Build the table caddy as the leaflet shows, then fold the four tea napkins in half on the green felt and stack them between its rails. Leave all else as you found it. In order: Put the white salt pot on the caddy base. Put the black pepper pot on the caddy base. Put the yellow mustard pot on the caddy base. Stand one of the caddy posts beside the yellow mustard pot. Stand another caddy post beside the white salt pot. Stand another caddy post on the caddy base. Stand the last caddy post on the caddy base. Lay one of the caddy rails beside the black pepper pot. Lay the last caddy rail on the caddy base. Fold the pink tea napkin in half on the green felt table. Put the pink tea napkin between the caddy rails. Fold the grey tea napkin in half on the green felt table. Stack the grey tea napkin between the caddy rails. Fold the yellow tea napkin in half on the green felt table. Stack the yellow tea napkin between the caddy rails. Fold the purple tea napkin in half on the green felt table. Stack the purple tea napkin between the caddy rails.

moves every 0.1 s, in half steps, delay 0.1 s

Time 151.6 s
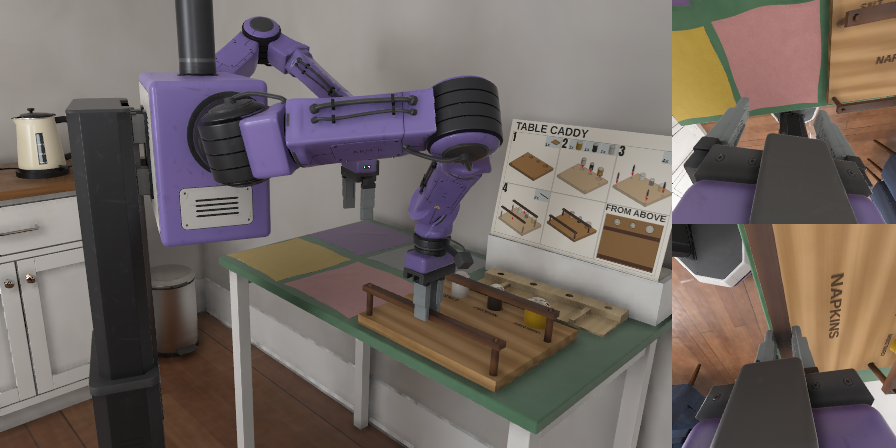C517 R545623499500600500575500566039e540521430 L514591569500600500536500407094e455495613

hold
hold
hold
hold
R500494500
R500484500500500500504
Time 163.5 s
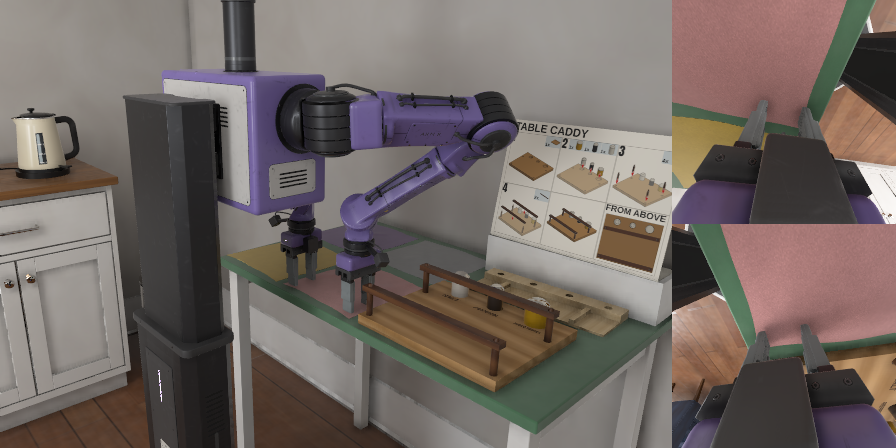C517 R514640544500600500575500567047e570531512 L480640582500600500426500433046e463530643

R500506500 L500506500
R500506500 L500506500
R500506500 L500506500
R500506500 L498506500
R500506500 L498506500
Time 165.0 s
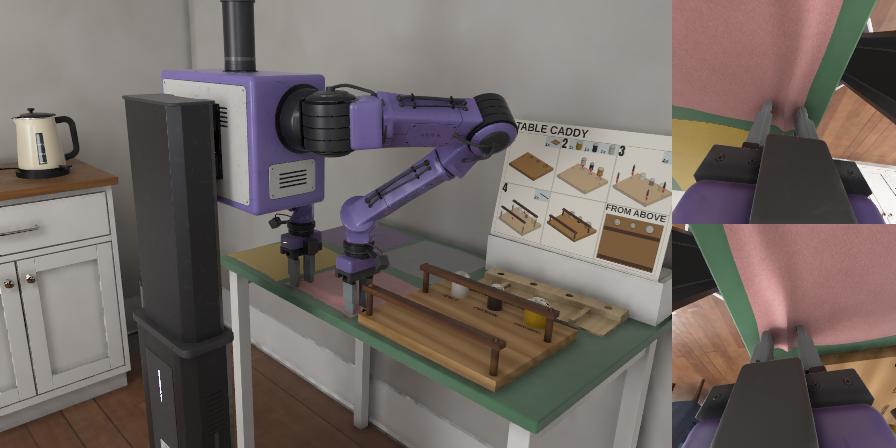C517 R513641544500600500574500567035e570532513 L480641581500600500425500433034e463531642

R502504500500500500495 L502504502500500500495
hold
R502504500500500500497 L500506502500500500497
hold
L500504500
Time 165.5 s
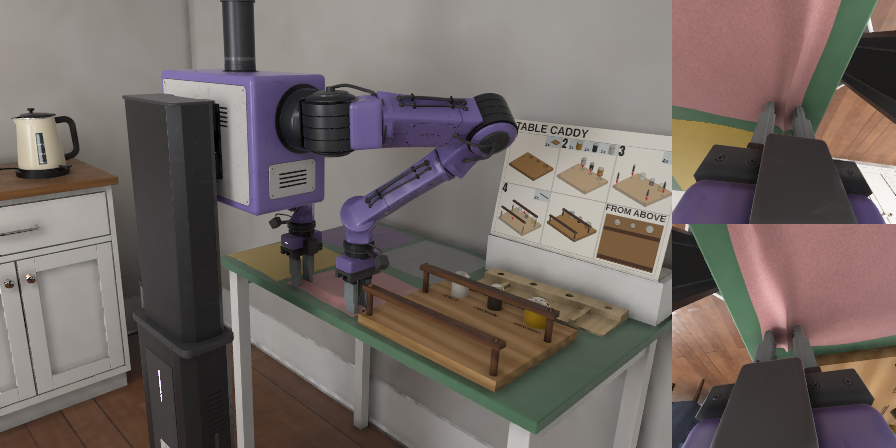C517 R513641544500600500574500567028e570532513 L480641581500600500425500434027e463531642

hold
R502506500500500500495 L500504500500498500495
hold
R502504500
L500506502500500500500
R502504500500500500495 L500506502500500500495
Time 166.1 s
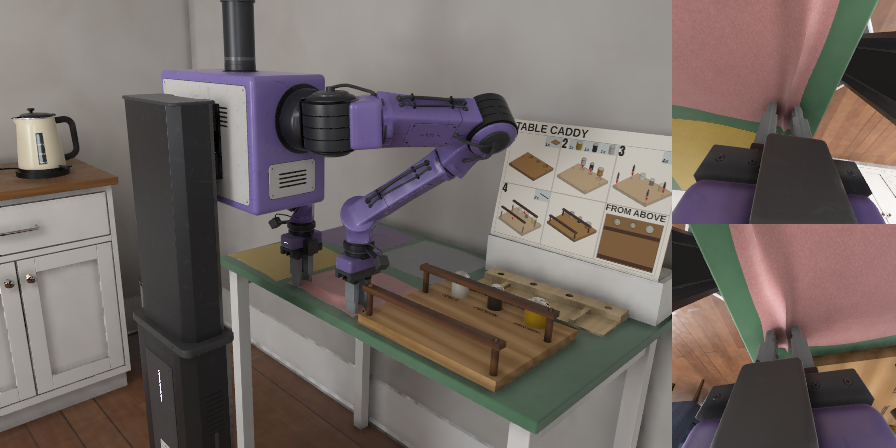C517 R513641544500600500574500567023e570532513 L480641581500600500426500433022e463531642

L500504502
R502506500500500500497
hold
R502504500
L500506502
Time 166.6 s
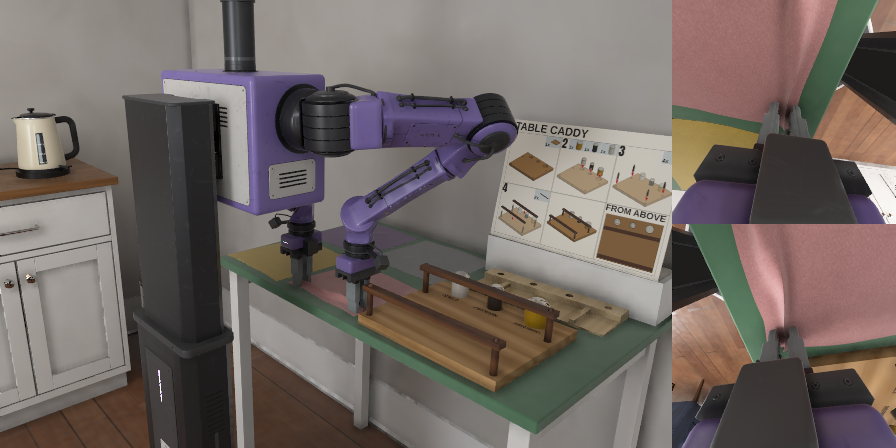C517 R513641544500600500574500567016e570532512 L480641581500600500426500433017e463531642

R502504500500500500495 L500506502500500500495
hold
L500504502500500500497
hold
R502506500
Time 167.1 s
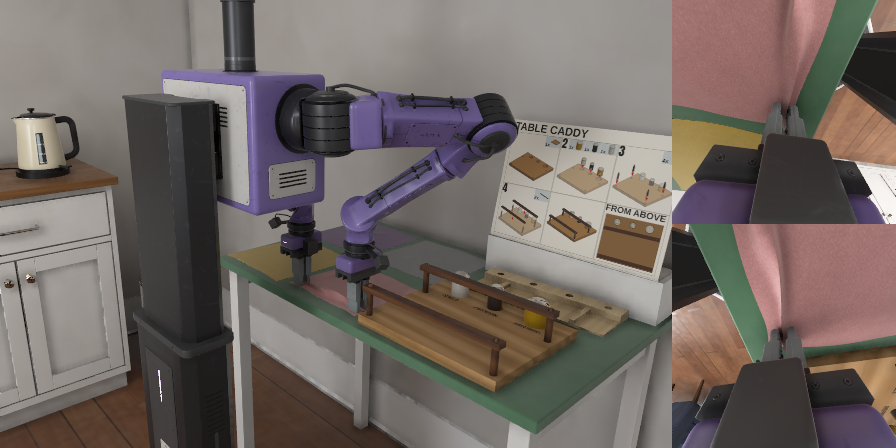C517 R513641544499600500574500567011e570532512 L480641581500600500426500433011e463531642

hold
R500504500500500498497 L500506502500500500497
hold
R500504500500500500497
L502504502
R500506500 L502504502500500500497
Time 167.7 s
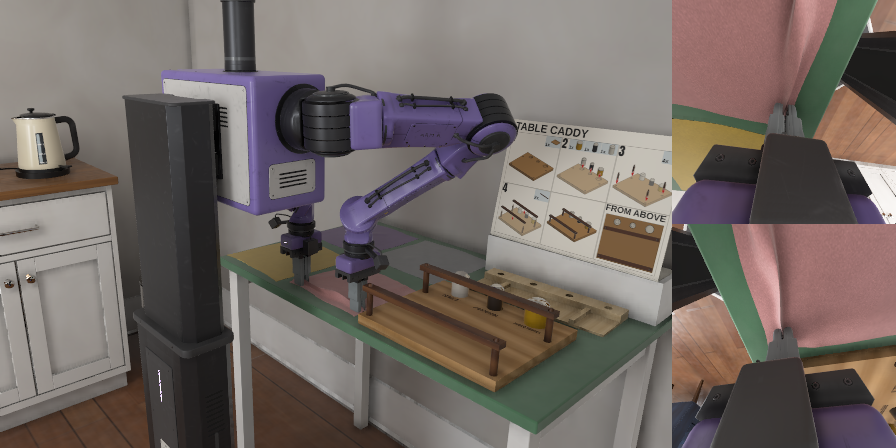C517 R514641544500600500574500567002e570532513 L480641581500600500425500433006e463531642

hold
R500504500500500500497
hold
L500506502
R500504500500500500504
L500504502
hold
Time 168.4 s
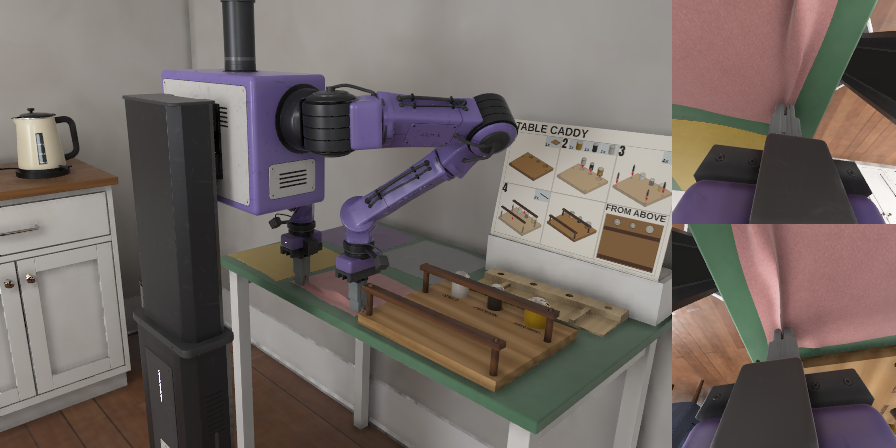C517 R514641544500600500574500567002e570532513 L480641581500600500425500433002e463531642

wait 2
R502500500 L502500502
R502496500 L502494502
R504486502 L504486504
R504476504498500500500 L504474506
R508464508 L509464510
R511456509 L511454511
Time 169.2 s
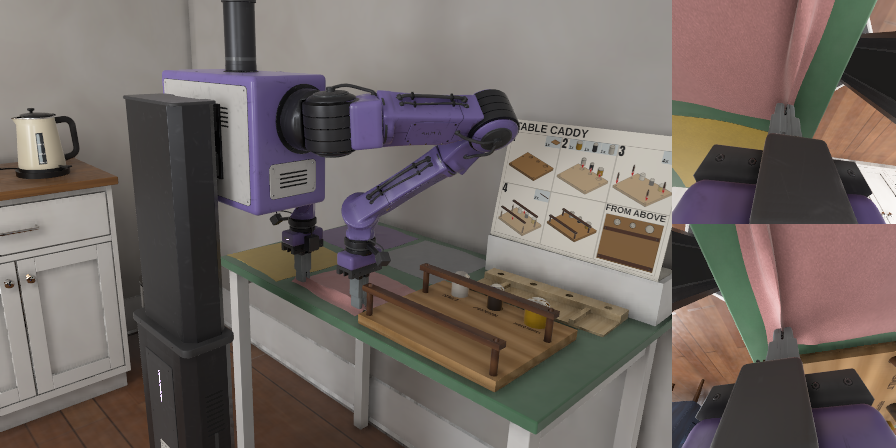C517 R514638545500600500575500567002e570530512 L481638582500600500426500433002e463529643

R517448513 L515448515e482456509
R519444517 L519444517e480456507
R521442519 L521444517e477454511
R521442519 L523442519e476456507
R521440519 L521442519e474456507
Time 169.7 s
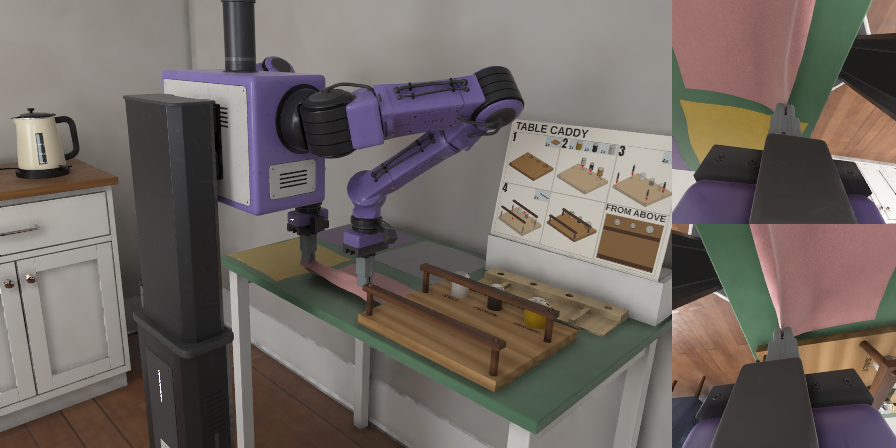C517 R518627548500600500574500567002e570520509 L485626585500600500425500433002e459519645

R523440519 L521440521e472458505
R521440519 L521440519e470458508
R519440517 L521438517e470460506
R517438515 L517438515e472462503
R517438515 L517438515e470464504
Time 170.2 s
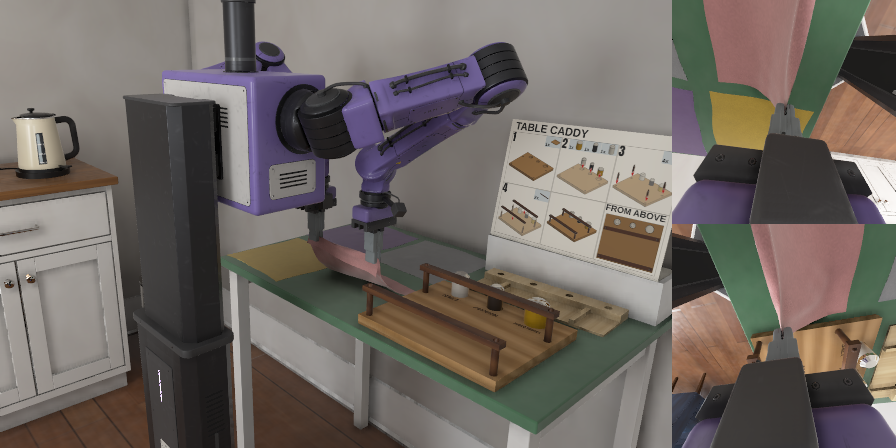C517 R522613552500600500574500567002e569510502 L489613590500600500425500433002e453509646

R515436513 L513438513e470464502
R513436511 L513436511e470464500
R511434509 L511434509e470466500
R511436509 L511436509e470470500
R508442508 L509442510e474476499
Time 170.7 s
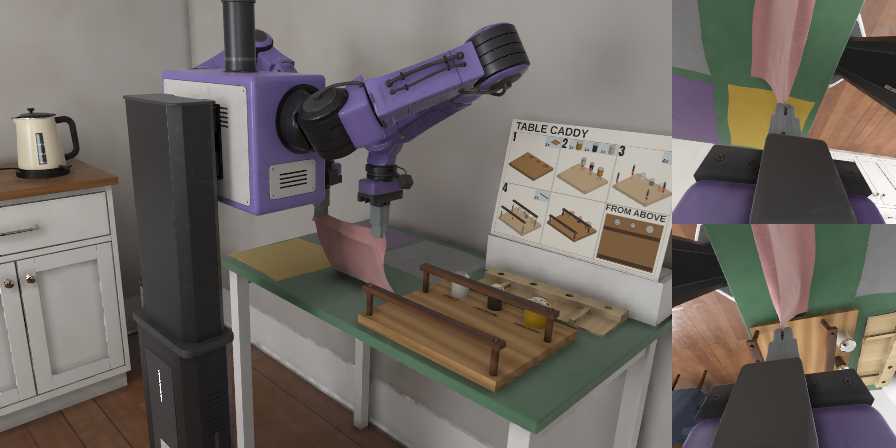C517 R525599555500600500574500567002e566502495 L492599592500600500426500433002e446501647

R508452508 L508452508e478480499
R506464506 L506462506e486484497
R506474506 L504474504e488488499
R504484504 L504484504e494494498
Le498498500
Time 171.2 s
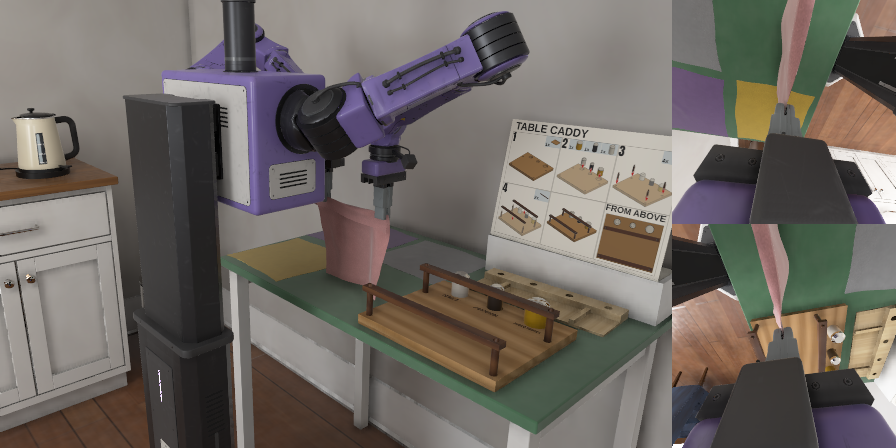C517 R527590556500600500574500567002e564498491 L494590594500600500425500433002e441497647

R500498500
hold
hold
hold
hold
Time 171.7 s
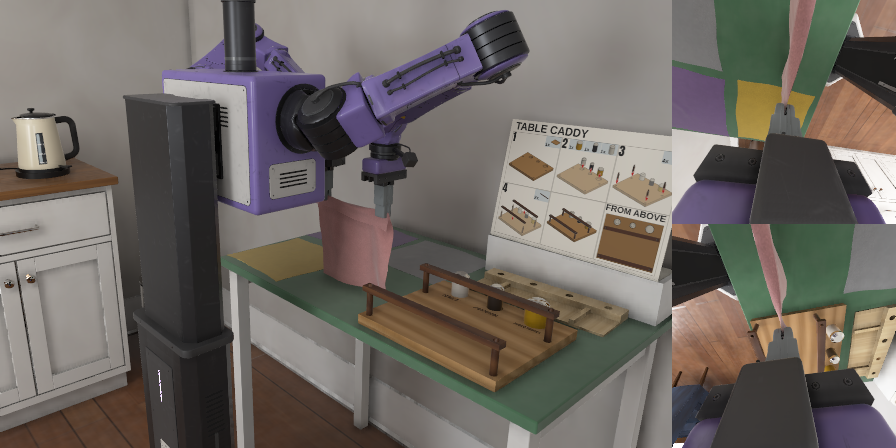C517 R527589556500600499574500567002e564498491 L494589594500600500425500433002e441496647

hold
hold
hold
hold
hold
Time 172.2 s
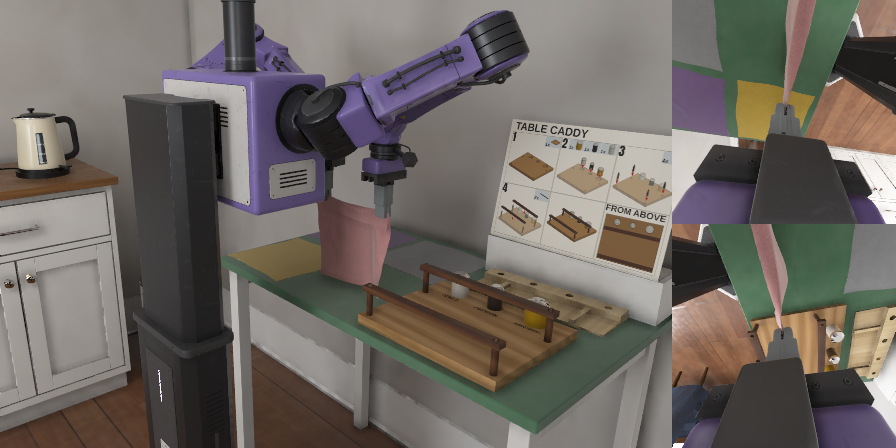C517 R527589556500600499574500567002e564498491 L494589594500600500425500433002e441496647

hold
hold
hold
hold
hold
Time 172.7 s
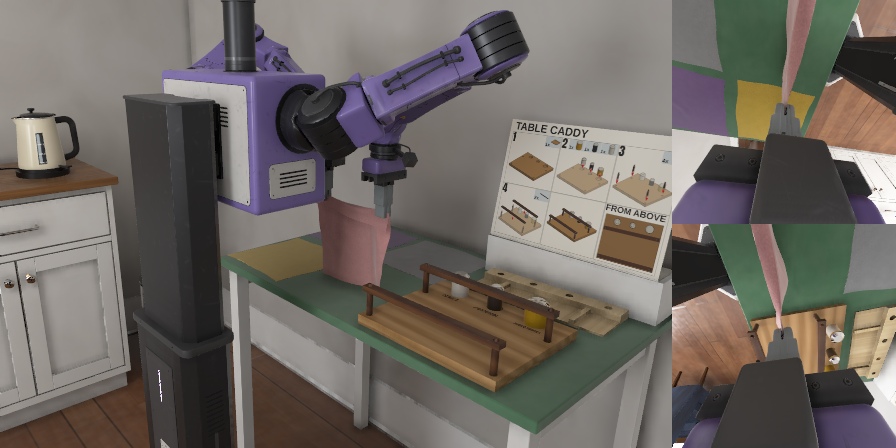C517 R527589556500600499574500567002e564498491 L494589594500600500425500433002e441496647

hold
hold
R504502502 L502502502
R508506506 L506506506
R515512511 L513512511
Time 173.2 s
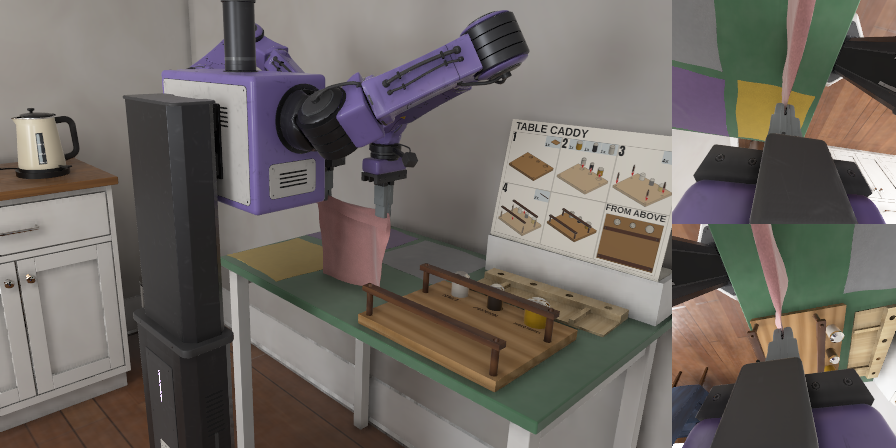C517 R527590557500600499574500567002e564498491 L494589594500600500425500433002e441497647

R519516517 L519516517
R523520523 L523522523
R527524525502500500500 L527526525
R529528525e511522515 L527528527
R529530525e511524517 L529530526502500500500e514526505
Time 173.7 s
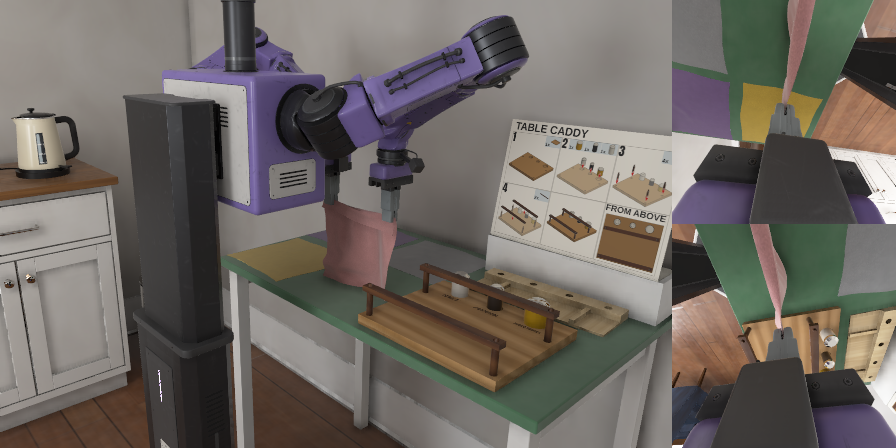C517 R532594561500600500574500567002e565500494 L499594598500600500426500433002e443499647

R529532525e509522522 L529530525e514528505
R529532525e507520524 L527532525
R529532526e507520524 L527532525
R527532525 L527532527
R527532525 L527534525
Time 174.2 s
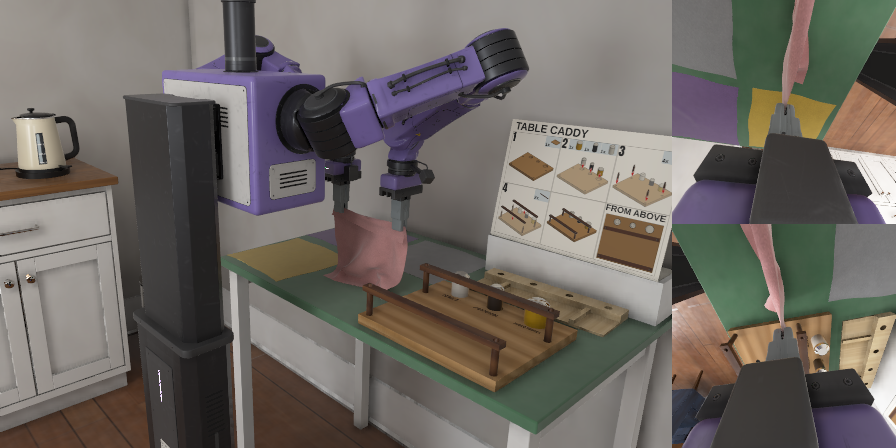C517 R538601566500600500574500567002e567504498 L505601604499600500425500433002e446505648

R527532525 L527532525
R527532525 L527532525
R527534523 L527532525
R527534523 L527534525
R527534523 L525536523
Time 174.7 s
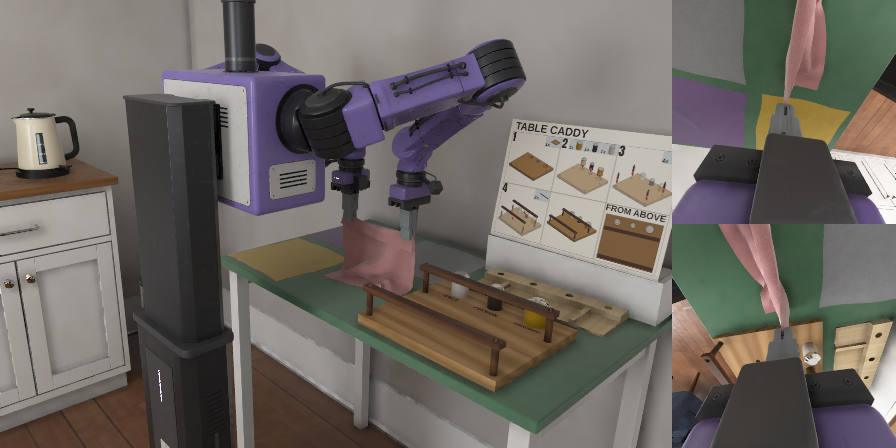C517 R544608572500600500574500567002e568509504 L511608609499600500425500433002e450510648

R527534523e505528520 L525536523e512532501
R527534523 L525534523
R525534523 L527534525
R525534523 L525534523
R525534523 L523534523
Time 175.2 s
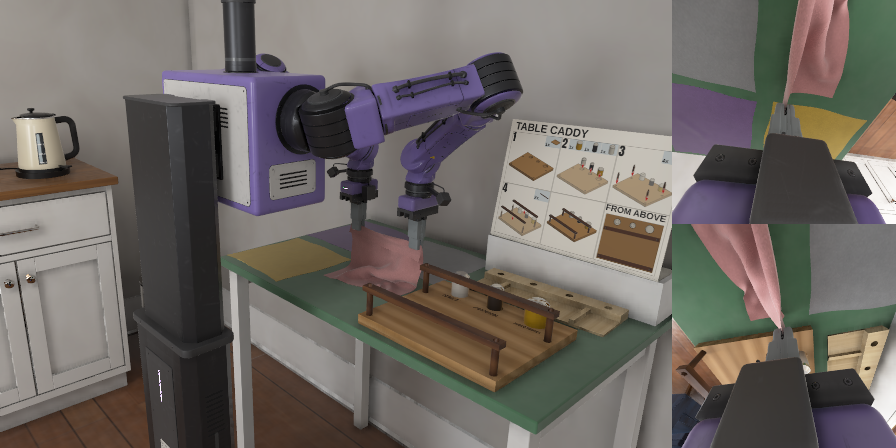C517 R550616577500600500574500567002e569514509 L517616614499600500425500433002e453517648

R523534521 L523532521
R523532519 L523532521
R521532519 L521532519
R519528515 L517530515
R515524513 L515524513e508526498
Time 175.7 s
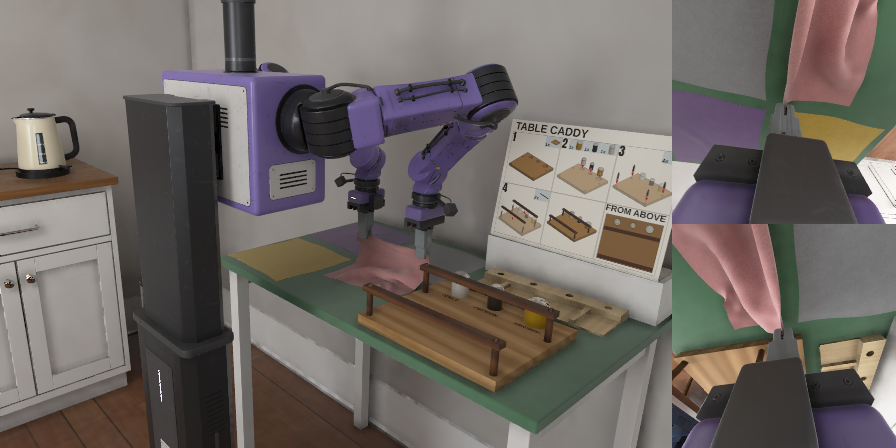C517 R555623581500600500574500567002e569519514 L522623619499600500425500433002e457523647

R511518509 L511518511
R508512508e500514506 L508512508
R504508504e502514500 L504508504
Re502506496
hold
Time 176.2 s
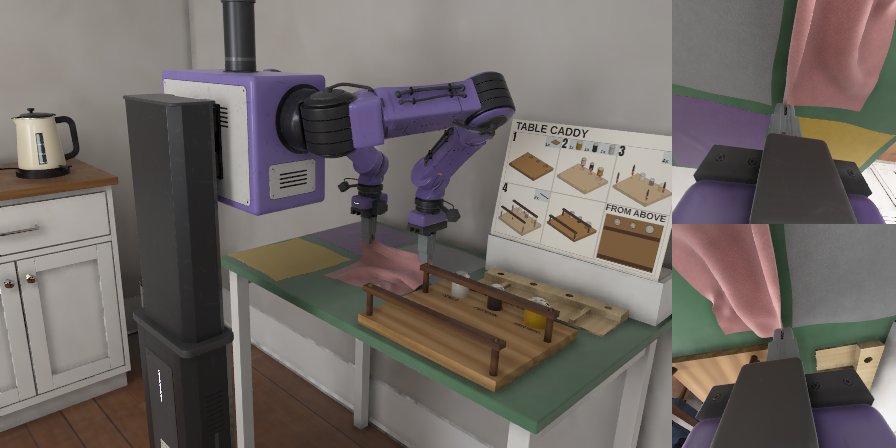C517 R557627583500600500574500567002e569522516 L524627621500600500425500433002e458527647

hold
hold
R500490500 L498492500
R500482500 L498482500
R500468500 L500468500
R500458500 L500458500
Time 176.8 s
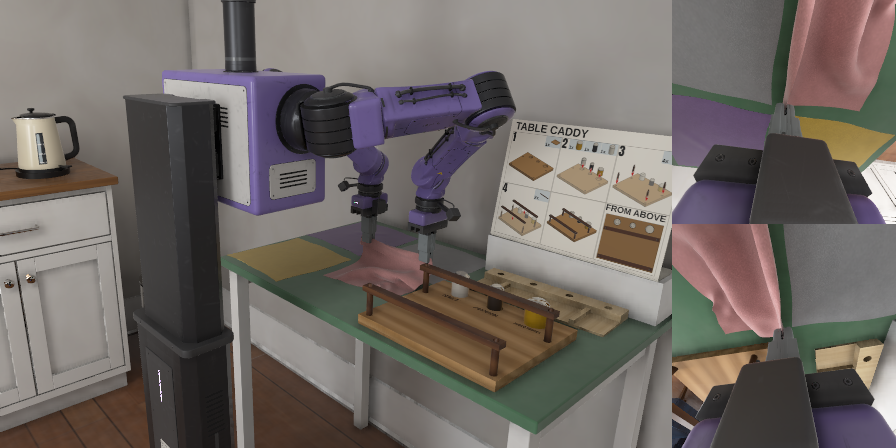C517 R557625583500600500574500567002e569522515 L524626621500600501425500433002e458526647

R498446498 L498446500
R498438498e499468482 L498436500e480468507
R498432500e497468480 L498432500498498500500e482466507
R500430500e497468482 L500432500e480466505
R504432504498502500500e495468486 L502434504e486464501
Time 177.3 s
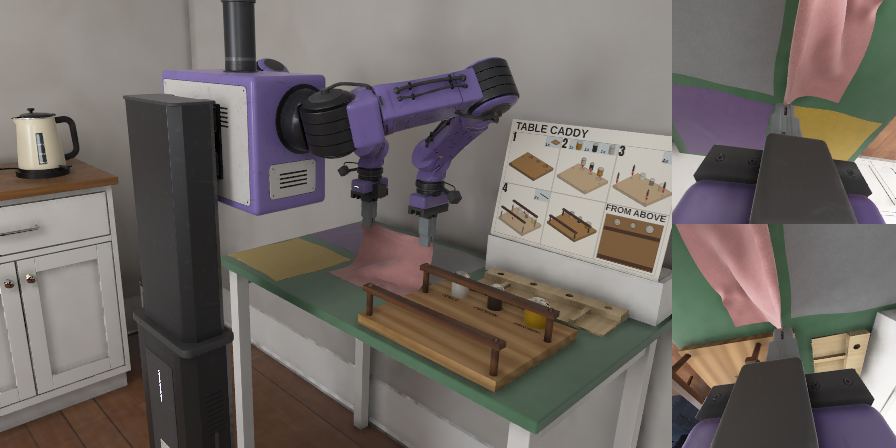C517 R557614583500600501574500567002e568515512 L524614620500600500426500433002e455519648

R506436506e495472488 L506436506e488468499
R511440509 L511440509e490472499
R513444511 L515442513e492478498
R517446515 L517446515
R519450517 L519450517
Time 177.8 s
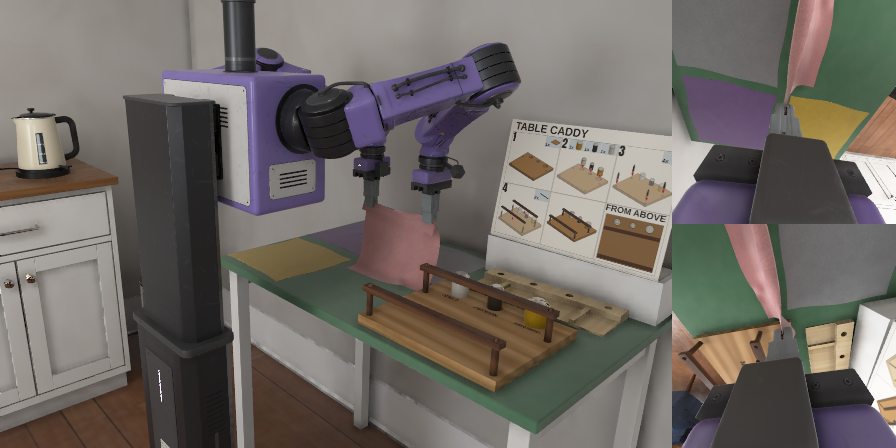C517 R558600585500600500575500566002e567509509 L525600622500600500426500433002e452512648

R521454519 L521456519
R523462519 L521460521
R525470521 L523468521
R527478523 L525478523
R529488525 L529488525
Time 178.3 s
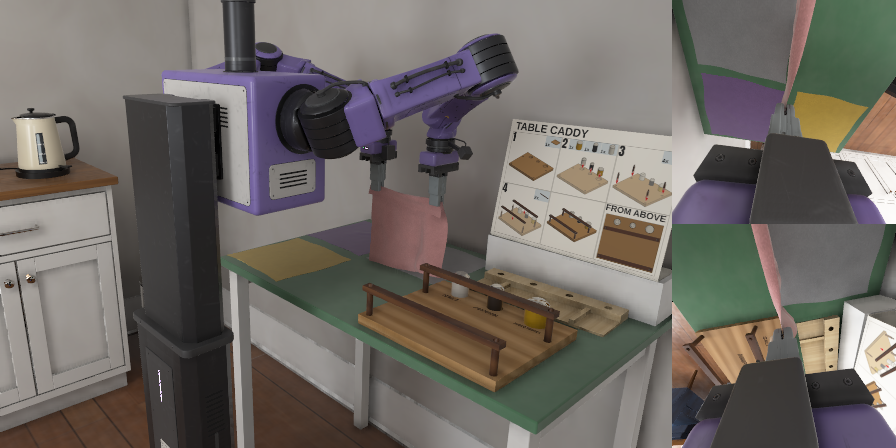C517 R563590589500600500575500566002e566506510 L530590626500600500426500433002e452509647

R529496526 L529496526
R525504523 L525506523
R519512517 L519512517
R510518507 L509518510
R502522502e504516504 L502520502e502516504
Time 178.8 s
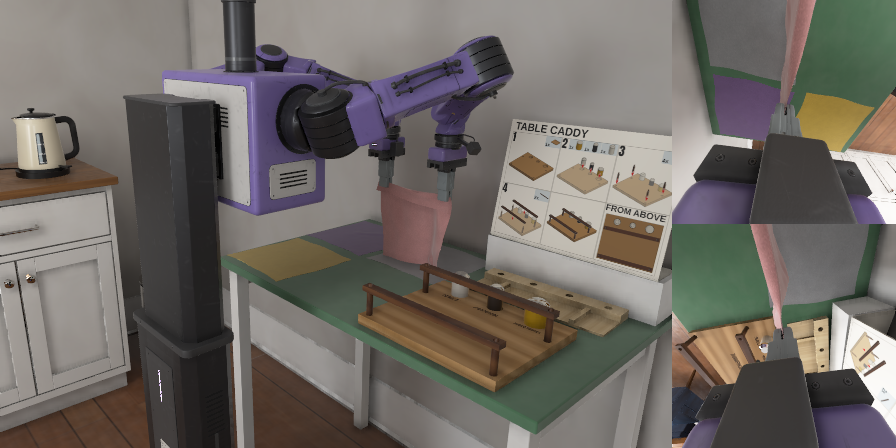C517 R569590594500600499575501566002e565507515 L535590631500600500426499433002e456511645

R492526494 L492526492
R483528487 L485530487
R479528481 L477530481
R475526475 L473528477
R471524474 L469522474
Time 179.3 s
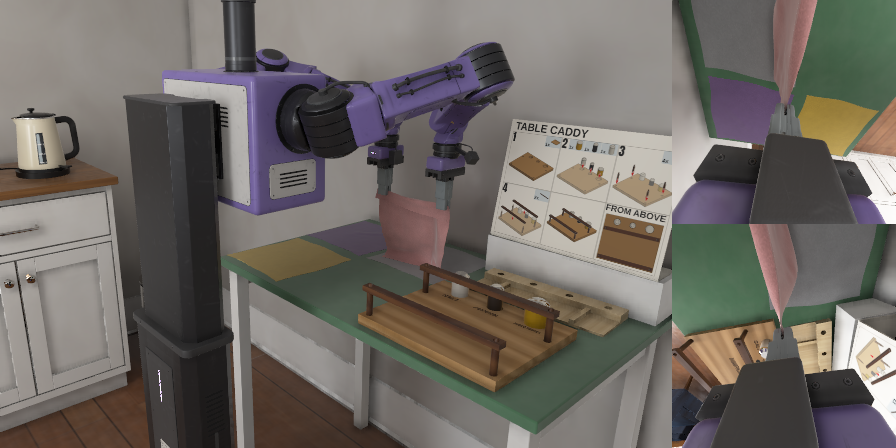C517 R567595592500600500575500566002e566509514 L534596630500600500426500433002e456513646

R466522470 L466520470
R462518466e505500478 L462518468e482498509
R460514464 L460516466e483500511
R458514464 L458514464
R458514464 L458512462
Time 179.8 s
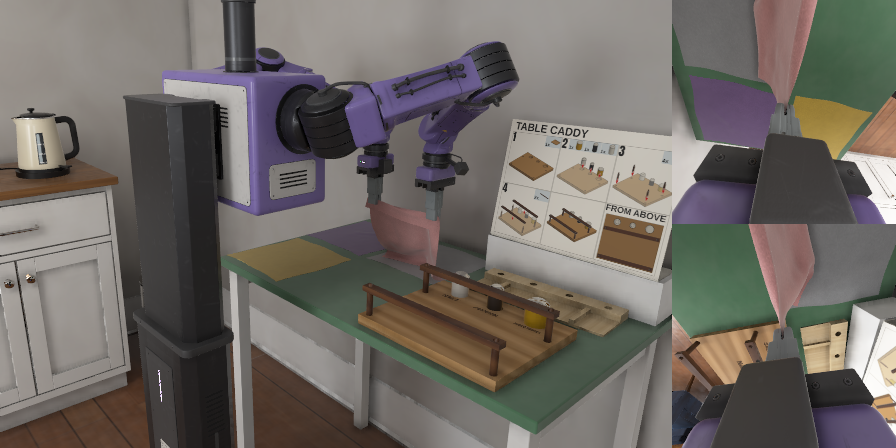C517 R560600586500600500575500566002e567509510 L526600623500600500426500433002e453513648

R458514462 L458514464
R458514462 L458514464
R460516464e503502482 L460516464
R460518464 L460516464
R462520466 L460522466
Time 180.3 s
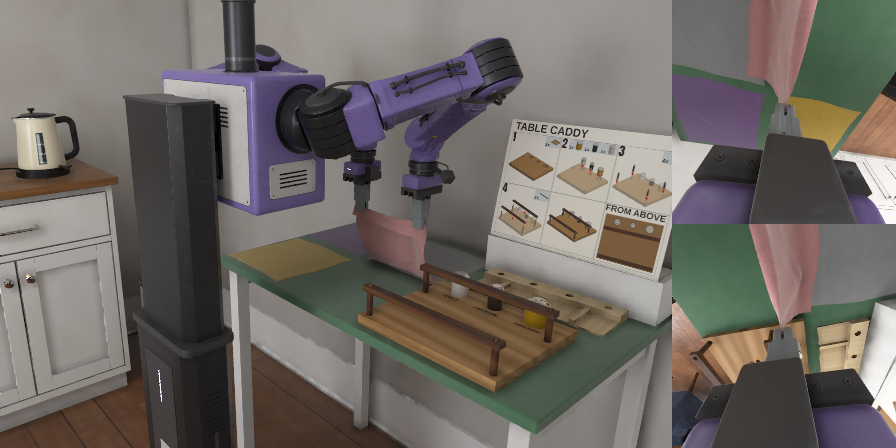C517 R551603578500600500575500566002e568508506 L518603615500600500426500433002e450511649

R462524466 L462524466e496504504
R464528468 L462528468e498508504
R464530468 L464530468e502510502
R464532470 L464532470e504508500
R464532468 L464532470e504506500
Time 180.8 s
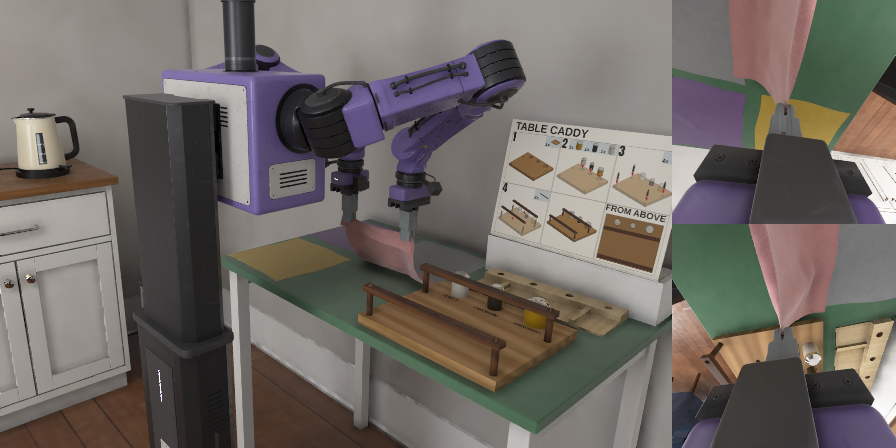C517 R543609571500600500575500566002e568509504 L509609608500600500426500433002e449511649

R464534470 L464532468e506510500
R466534470 L464532468
R466534470 L466534470
R466532470 L466534470
R466532470e504518506 L466534470
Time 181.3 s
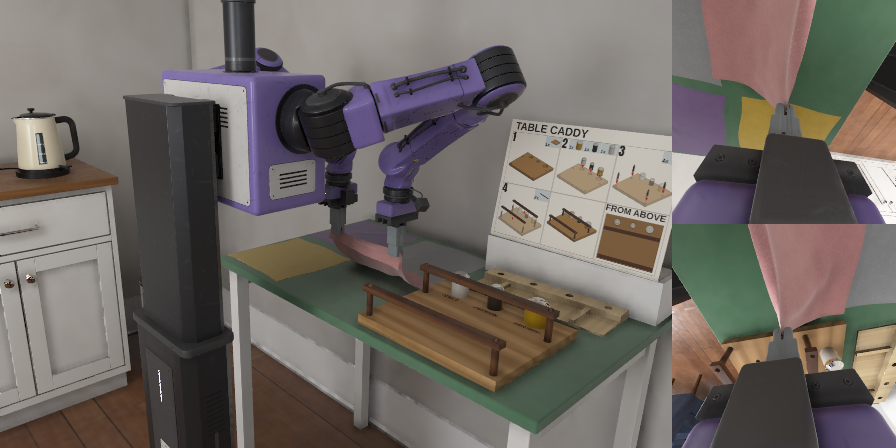C517 R535616564500600500575500566002e569512505 L502616601500600500426500433002e451513649

R466532470e504520506 L466532472
R468530472e504520506 L469530474
R471530474e503520510 L471530474
R473528475 L473528475
R475530477 L475528477
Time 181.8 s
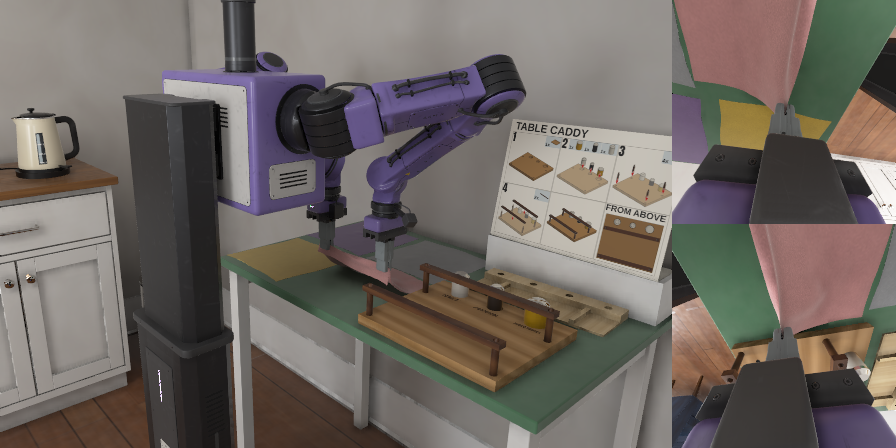C517 R528623557500600500575500566002e569515506 L495623595500600500426500433002e454516647

R475528479 L475528479
R475528477 L475528479e510524497
R475526477 L475526477
R477526479 L475526477
R479524481 L477524481
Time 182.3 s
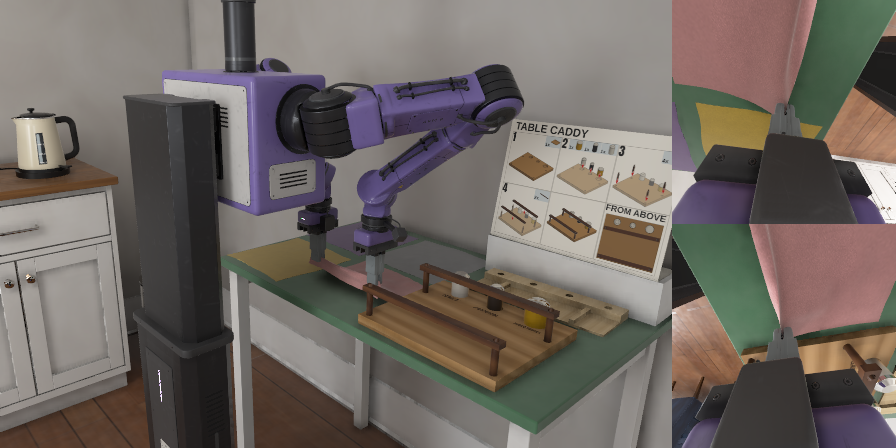C517 R523629552500600500575500566002e570520509 L489629590500600500426500433002e457521646

R481522483 L481520485
R485516487 L485516489
R489512491 L489512491
hold
hold
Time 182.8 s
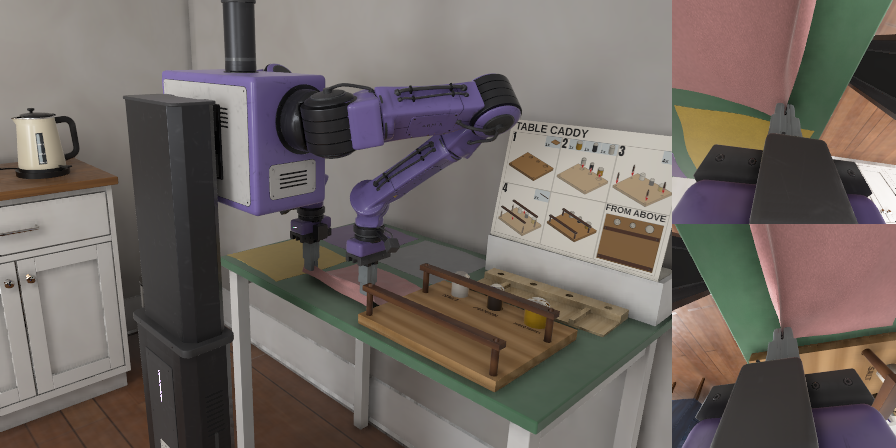C517 R519633549500600500575500566002e570524511 L486633587500600500426500433002e460524645

hold
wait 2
R500506500 L500506500
R502512500 L500514500
R502518502500498500500 L502518502500502500500
R502520502e500518504 L502520502
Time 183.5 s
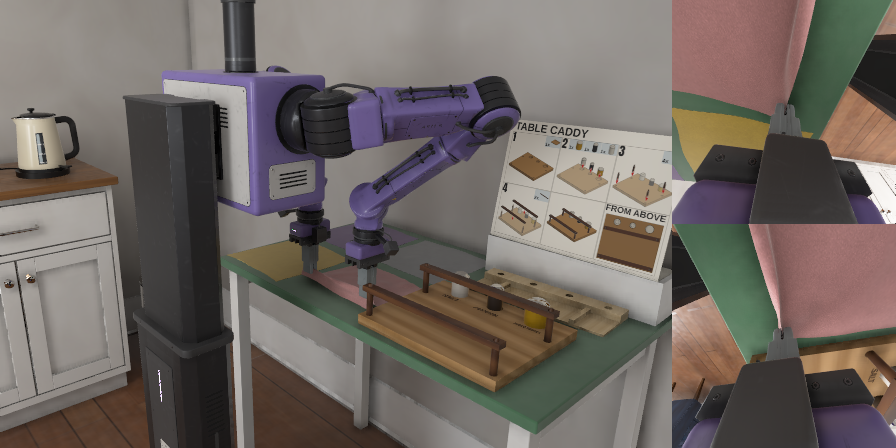C517 R519635549500600500575500566002e570525511 L485635586500600500426500433002e460525645

R502520502e500520502 L502518502
R502518502 L502520502
R502520502 L502520502
R502518502 L502518502
R502518502 L500518500
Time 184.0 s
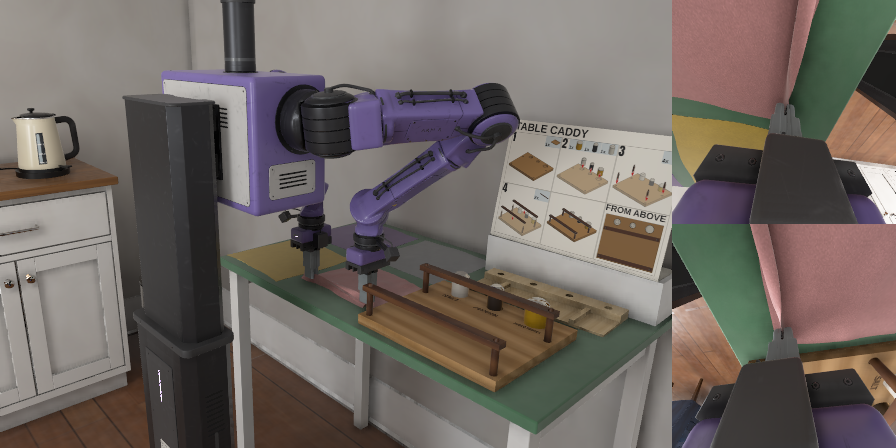C517 R519638549500600500574500567002e570528512 L486639586501600500425500433002e461528644

R504518502
hold
hold
R508516496500500498500
hold
hold
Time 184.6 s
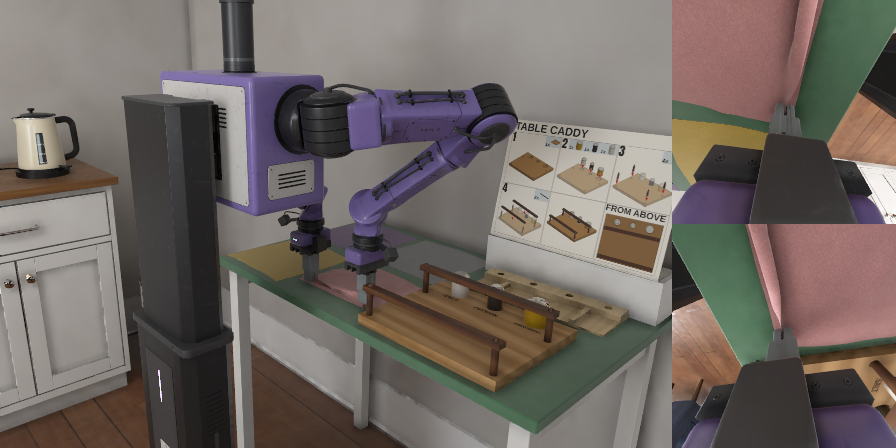C517 R518639550499600500574501567002e570528513 L486641586500600500425500433002e462529644

hold
hold
L504500502
L506500502
hold
hold
